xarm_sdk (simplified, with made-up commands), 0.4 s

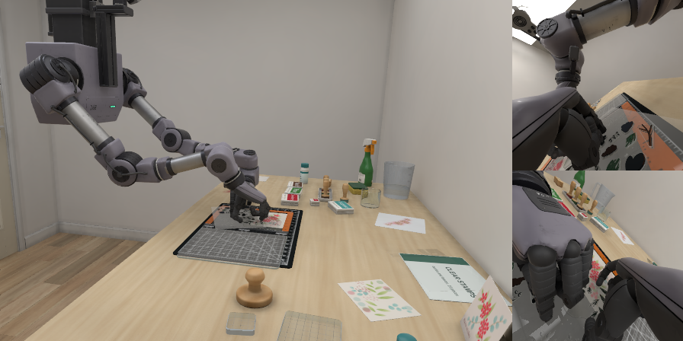R 645 -147 18, -1 0 -100, 92 38 0, 36, tips 15 11 113, 24 80 114, 5 43 74, -11 40 66, -27 37 59. L 582 -111 22, 0 -62 -78, 0 78 -62, 0, tips 21 -44 81, 20 -47 124, 5 -44 75, -11 -40 66, -27 -38 60. Base. Camera 794 -1192 400, -13 97 -20, 99 14 3
right.set_servo_cartesian([645.5, -147.0, 17.5, -179.7, -0.2, 112.6])
right.set_gripper_position(315)
right.move_thumb(15.4, 11.2, 113.2)
right.move_index(23.9, 80.4, 114.1)
right.move_middle(5.0, 43.2, 73.7)
right.move_ring(-11.3, 39.7, 66.0)
right.move_little(-27.0, 37.5, 59.3)
left.set_servo_cartesian([581.8, -110.6, 22.3, -141.5, -0.2, -179.9])
left.set_gripper_position(0)
left.move_thumb(21.2, -43.6, 80.6)
left.move_index(20.4, -47.0, 124.4)
left.move_middle(5.0, -43.7, 74.6)
left.move_ring(-11.3, -40.0, 66.3)
left.move_little(-27.1, -37.8, 59.7)
base.move(0.0, 0.0, 0.0)

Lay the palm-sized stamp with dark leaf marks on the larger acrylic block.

right.set_servo_cartesian([643.5, -147.3, 10.7, -179.4, -0.3, 112.6])
right.set_gripper_position(171)
right.move_thumb(15.4, 17.0, 108.3)
right.move_index(23.8, 76.0, 109.3)
right.move_middle(5.0, 43.7, 73.6)
right.move_ring(-11.3, 39.7, 66.1)
right.move_little(-27.2, 37.4, 59.0)
left.set_servo_cartesian([578.9, -110.8, 8.9, -142.2, -0.1, -179.5])
left.move_thumb(21.9, -43.2, 80.0)
left.move_index(20.3, -47.5, 124.2)
left.move_ring(-11.2, -40.0, 66.2)
left.move_little(-27.0, -38.0, 60.3)
base.move(0.2, -0.1, 0.0)
